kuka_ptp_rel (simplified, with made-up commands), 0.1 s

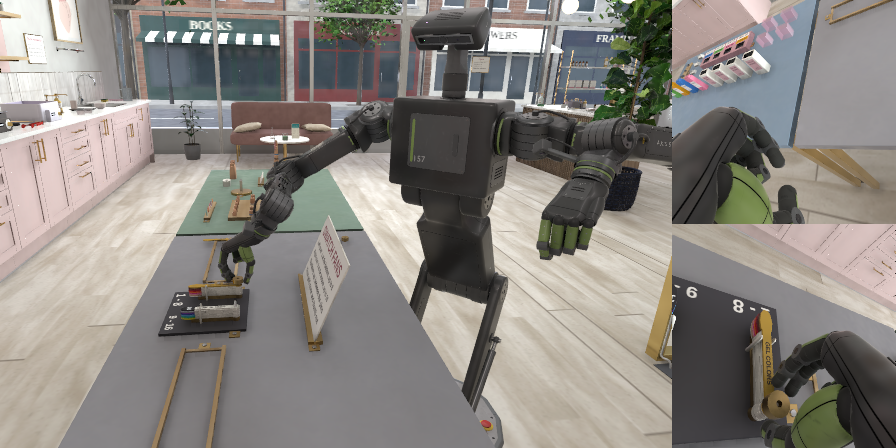R joints 48 39 -58 90 24 -106 109, 517 -318 63, 0 0 -100, 29 -96 0, 31, tips 15 24 124, 24 70 125, 6 69 125, -10 41 58, -22 40 53. L joints 78 89 -69 119 81 -63 22, 428 371 267, 1 0 -100, -98 19 -1, 8, tips 17 -30 107, 18 -64 108, 7 -43 74, -10 -40 66, -22 -39 60. Torso joints 462. Base. Camera 1218 489 561, -77 -56 -32, -59 81 2

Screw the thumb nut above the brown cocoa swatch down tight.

R: GRIP(32.2)
R: SET_ring({ring_x -0.9, ring_y 1.3, ring_z 2.6})
L: GRIP(8.4)
